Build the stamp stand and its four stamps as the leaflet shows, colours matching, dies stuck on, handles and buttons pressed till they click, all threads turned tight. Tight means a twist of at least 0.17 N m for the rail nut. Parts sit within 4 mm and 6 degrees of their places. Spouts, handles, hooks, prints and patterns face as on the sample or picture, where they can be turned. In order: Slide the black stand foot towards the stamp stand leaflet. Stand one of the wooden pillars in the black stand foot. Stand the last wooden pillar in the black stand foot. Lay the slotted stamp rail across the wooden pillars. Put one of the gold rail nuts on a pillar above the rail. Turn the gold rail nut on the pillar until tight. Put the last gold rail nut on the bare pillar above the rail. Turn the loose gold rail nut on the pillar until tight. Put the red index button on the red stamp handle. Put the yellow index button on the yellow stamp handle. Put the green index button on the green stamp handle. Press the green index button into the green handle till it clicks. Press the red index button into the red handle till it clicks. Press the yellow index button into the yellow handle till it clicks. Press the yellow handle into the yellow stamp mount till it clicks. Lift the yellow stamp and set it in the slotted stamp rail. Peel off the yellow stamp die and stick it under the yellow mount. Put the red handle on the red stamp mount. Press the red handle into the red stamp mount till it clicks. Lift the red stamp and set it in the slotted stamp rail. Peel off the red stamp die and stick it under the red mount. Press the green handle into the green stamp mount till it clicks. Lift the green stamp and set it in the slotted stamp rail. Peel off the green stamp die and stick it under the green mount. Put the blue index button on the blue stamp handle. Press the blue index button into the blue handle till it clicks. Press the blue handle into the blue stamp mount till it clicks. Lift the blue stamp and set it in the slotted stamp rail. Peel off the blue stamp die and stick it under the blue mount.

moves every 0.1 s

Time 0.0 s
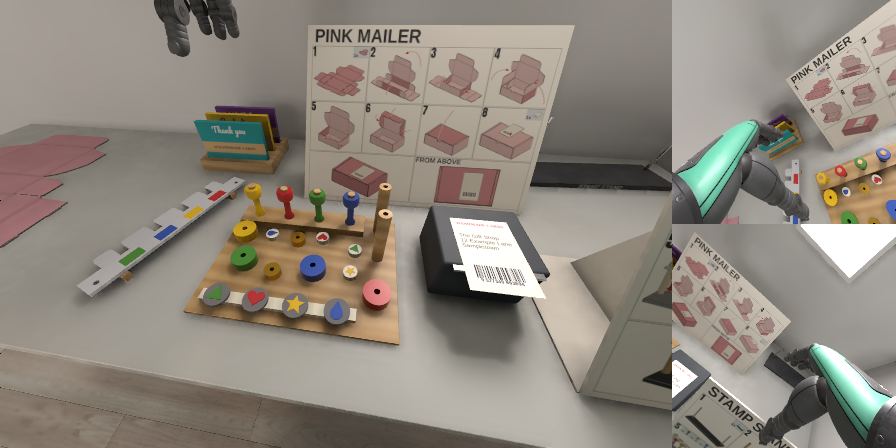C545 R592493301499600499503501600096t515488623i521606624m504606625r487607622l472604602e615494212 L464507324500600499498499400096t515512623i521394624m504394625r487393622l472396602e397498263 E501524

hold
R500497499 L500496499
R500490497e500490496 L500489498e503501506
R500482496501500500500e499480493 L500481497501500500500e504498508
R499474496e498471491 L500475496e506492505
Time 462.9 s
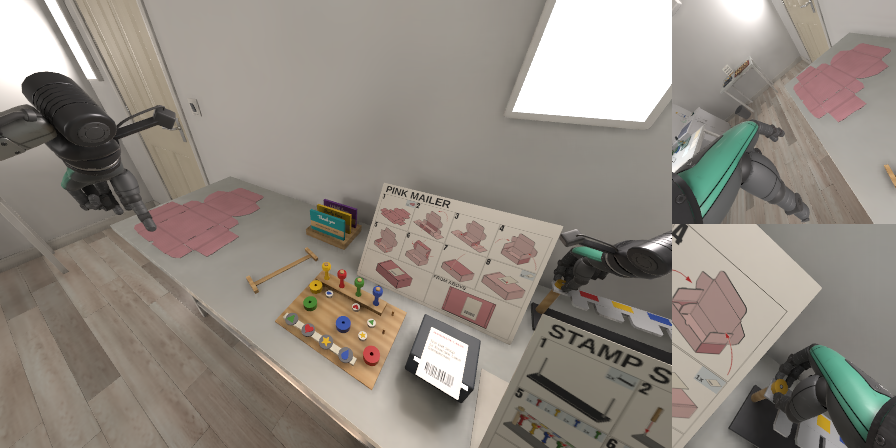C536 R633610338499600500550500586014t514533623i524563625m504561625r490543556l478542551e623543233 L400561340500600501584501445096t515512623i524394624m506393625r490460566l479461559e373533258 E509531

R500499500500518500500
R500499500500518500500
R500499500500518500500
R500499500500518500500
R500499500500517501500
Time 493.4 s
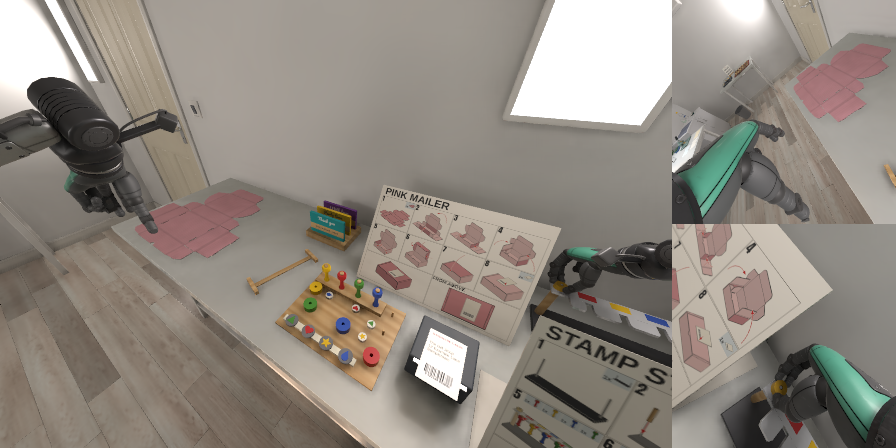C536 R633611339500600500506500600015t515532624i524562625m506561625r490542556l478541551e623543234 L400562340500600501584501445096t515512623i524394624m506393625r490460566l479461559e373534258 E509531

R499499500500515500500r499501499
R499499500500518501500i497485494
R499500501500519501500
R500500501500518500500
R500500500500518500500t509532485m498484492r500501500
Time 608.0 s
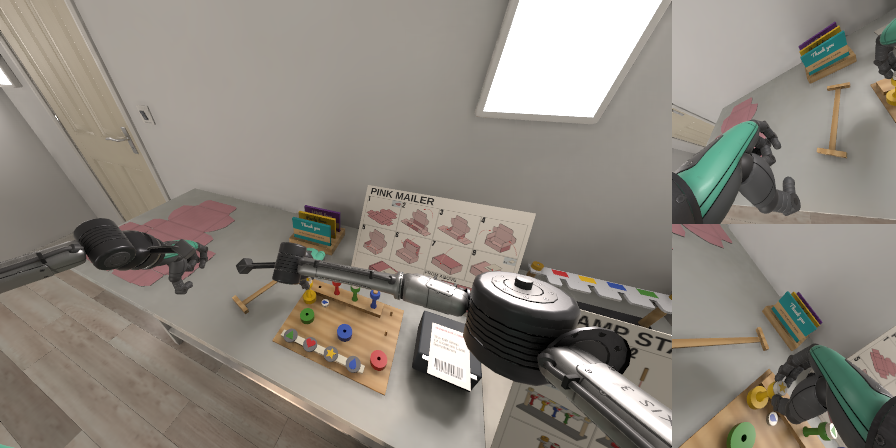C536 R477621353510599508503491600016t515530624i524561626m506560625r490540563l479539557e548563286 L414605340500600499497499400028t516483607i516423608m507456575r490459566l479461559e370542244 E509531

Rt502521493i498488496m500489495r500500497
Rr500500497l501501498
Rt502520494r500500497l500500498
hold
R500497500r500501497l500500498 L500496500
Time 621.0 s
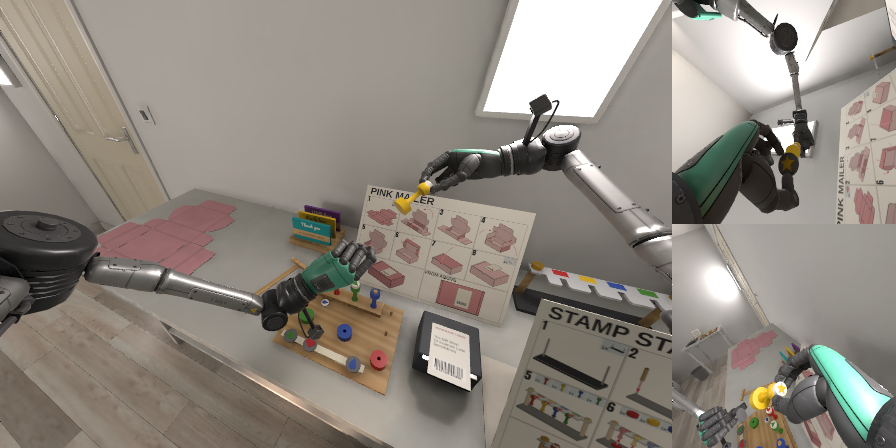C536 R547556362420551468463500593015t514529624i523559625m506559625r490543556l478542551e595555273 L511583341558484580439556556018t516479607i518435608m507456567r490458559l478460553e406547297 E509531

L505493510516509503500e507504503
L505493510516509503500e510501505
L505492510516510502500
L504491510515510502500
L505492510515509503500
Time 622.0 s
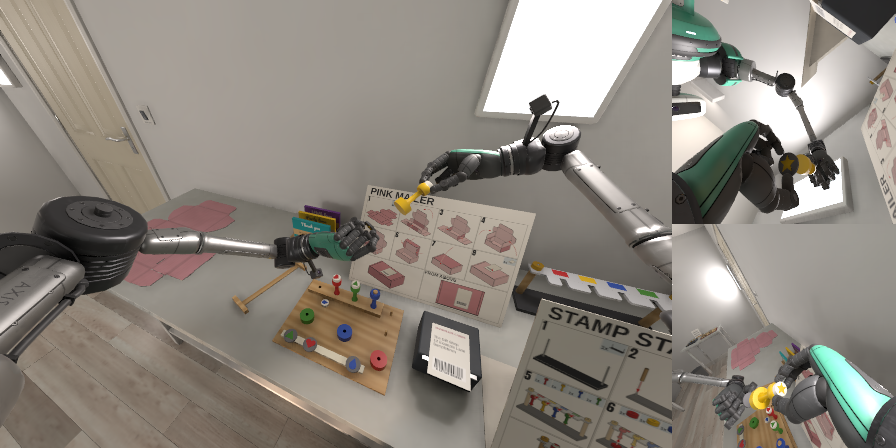C536 R547556362420551468463500593015t514529624i523559625m506559625r490543556l478542551e595555273 L516575349580458544458515590018t516479607i518435608m507456567r490458559l478460553e420546303 E509531

hold
hold
L500500500500500500500
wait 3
L504497500501501500500
L510493500502501501500i500503499
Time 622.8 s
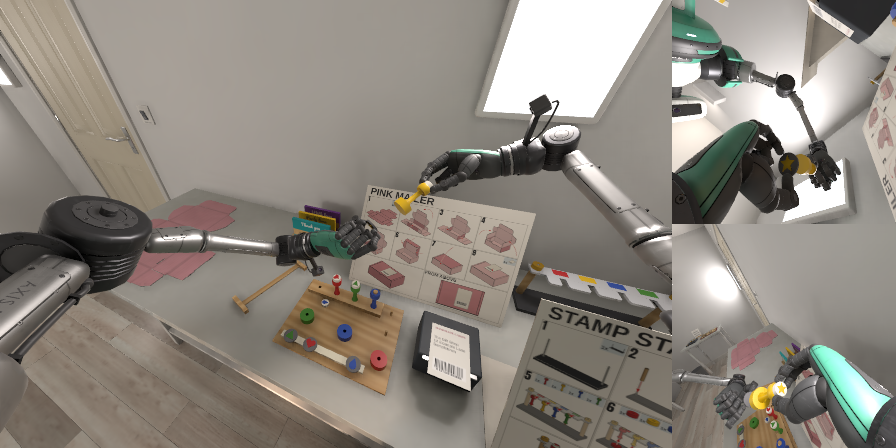C536 R547556362420551468463500593015t514529624i523559625m506559625r490543556l478542551e596555274 L517574350580457542460513591018t516479607i518435608m507456567r490458559l478460553e421546304 E509531

L519488502504501501500t500499499r500501501l500500501
L526484503506501501500m500501501
Rt502514496i499495498 L527484503505501501500
L523486504503501501500
L516489504
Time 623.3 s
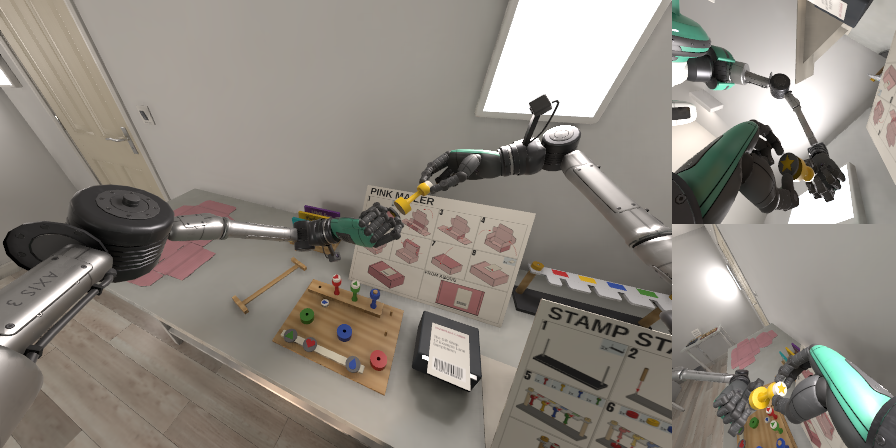C536 R547556362420551468463500593015t514529624i523559625m506559625r490543556l478542551e595555274 L529567351582456537461506592018t516479606i517435608m507456568r490459560l478460554e429544306 E509531

L510492504
L507495503
L505496503
Rt502515496m500489494 L504496502
Rt502517495i499493498m500488494
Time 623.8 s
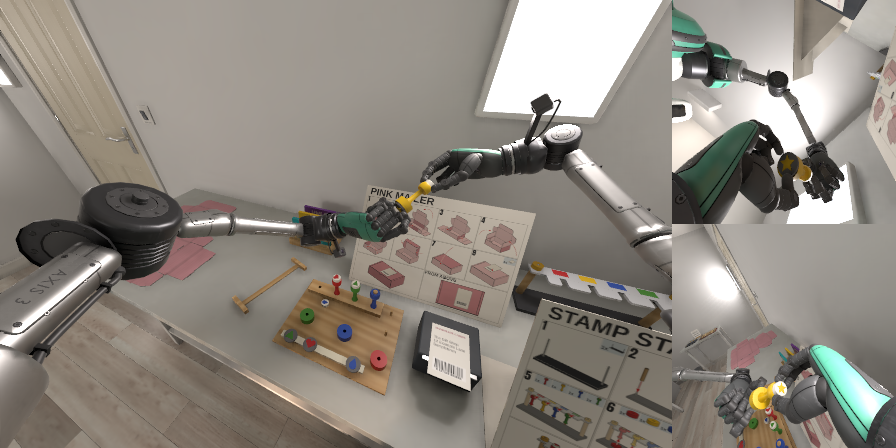C536 R547555362420551469464499593015t515530624i523559625m506560625r490543556l478542551e595555274 L532566353582456537461506592018t516479606i518435607m507457568r490459560l478460554e432543306 E509531

Rt502519494i499492497m500487493
Rt502520494
hold
hold
L499500499t501499499i500502500m500500501r500500501l501500501
L496501498t501500499
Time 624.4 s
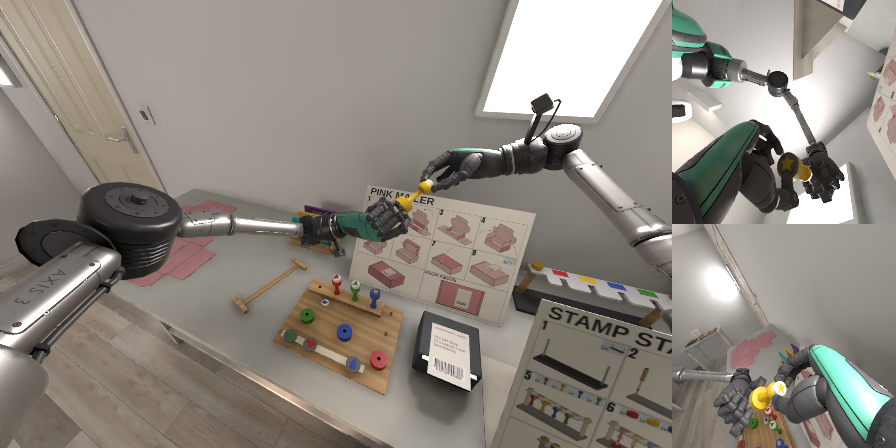C536 R547555362420551469464500593014t515530624i524559625m507560625r490543556l478542551e595555274 L532566353582456537461506592018t516479606i518435607m507457568r490459560l478460554e431543306 E509531

L495502498m500500502r500500502l501500501
L495503498l500500501
Li500501500m500500502l500500501
Lt500500501i500501500r500501501l500500501
Lr500501501l501500501
Lt500499501i500502500m500500504r500501504l501501503
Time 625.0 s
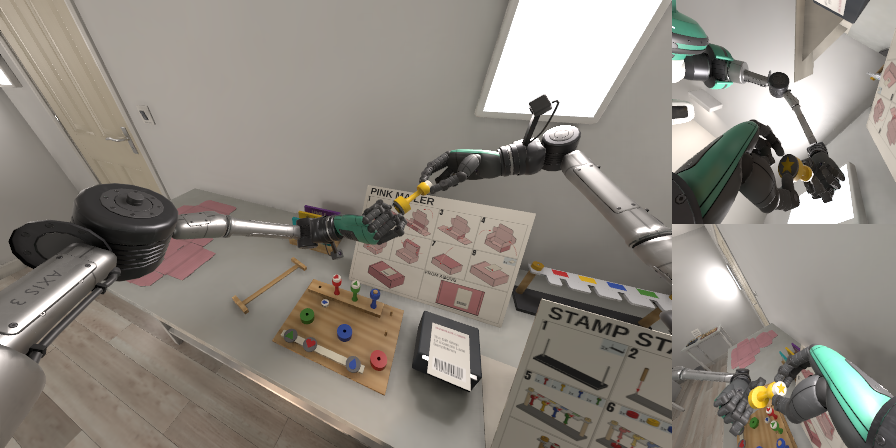C536 R547556362420551468463500593014t514530624i524559625m507560625r490543556l478542551e595555274 L530567352582456537461506592017t516479606i518437608m507457570r490460563l478460557e430543306 E509531

Rt504520494m498486493 Lt501495500i501505500
hold
Lt501495500i501505500l500500501
Rt502517495i498494498m499487493 Lt500495500i500505500
Rt501513496i498495499m499489494 Lt500495500i500505500
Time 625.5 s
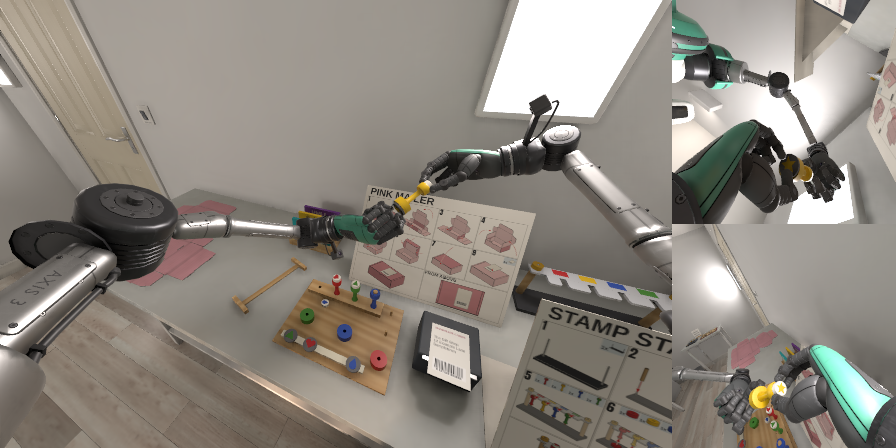C536 R547556362420551468463500593014t516530624i524559625m506560625r490543556l478542551e595555274 L530567352582456537461506592007t517472607i519444608m507457574r490460566l479461560e430543306 E509531

Lt500495500i500505500
Lt500495500
Lt500495500
Lt500495500
R501499500 L498500499t500500499i499491500
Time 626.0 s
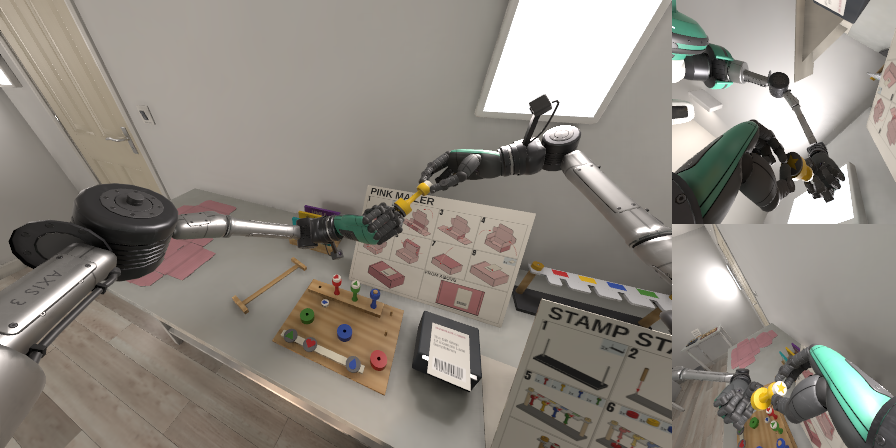C536 R547556362420551468463500593015t516530624i523560626m505559625r490543556l478542551e595555274 L530567352582456537461506592000t517465607i519448608m507457574r490460566l479461560e430543306 E509531

R506496502 L494503497t500507500i498486500
R513494501500502498500 L489507494t499514500i498482500
R523493495499506494500 L484511492498499500500t499516502i498483500
R532494488498510490500e527492479 L482511491494496499500t498512502
R538494484498512488500t500514496i499494498 L489506492489493498500t498506500
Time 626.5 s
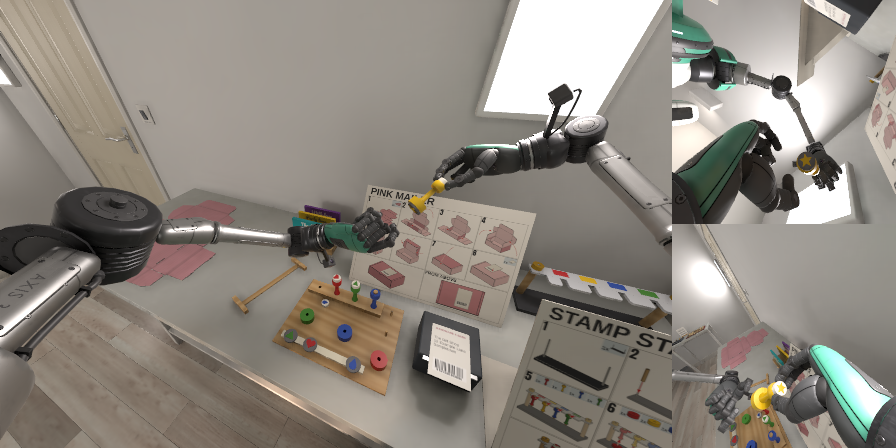C536 R556554360422556474471504596015t516530624i523560626m505559625r490543556l478542551e601552269 L524571349580457541459510591025t516481608i516425608m507457574r490460566l479461560e424544304 E509532

R541494482498513487500 L496502494486492498500t499502499
R541495483498513486500t500515496i499493498 L499500496485491498500
R540495484498513486500t501517495m500488494 L499500497485491497500t501500499
R539496484498513486500t501520494i499491497m500487493 L499500498484491497500
R539498484498513487500 L498500497484491497500
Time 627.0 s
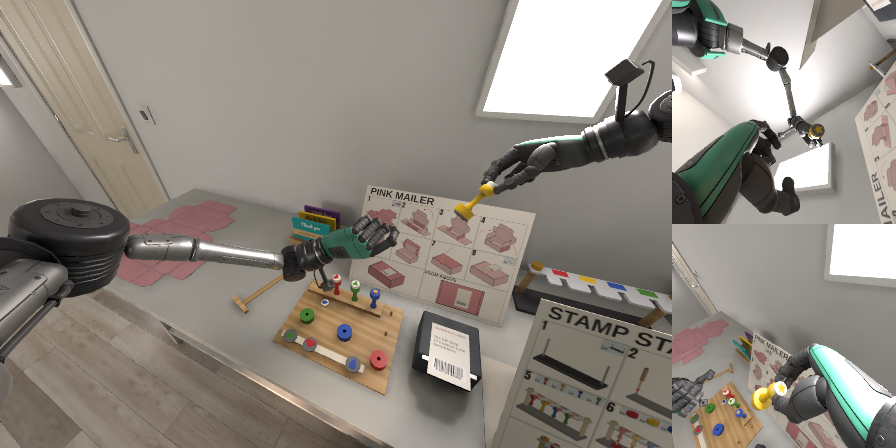C536 R578552352433574489497511599014t515530624i523559626m505560625r490543556l478542551e614547255 L522572348570468564446535577028t516483607i516423608m507457574r490460566l479461560e415546301 E509531

R538501484497513487500m500486493 L498499497485490497500e489504495
R537504484497513487500t502519494i498492497m500487493 L499499497485490497500
R536508486498513486500t501513496i499495498m500489495 L500499498484490497500
R535513487498513486500 L499499498484491497500
R533517487498513486500e509493477 L499499497485491497500
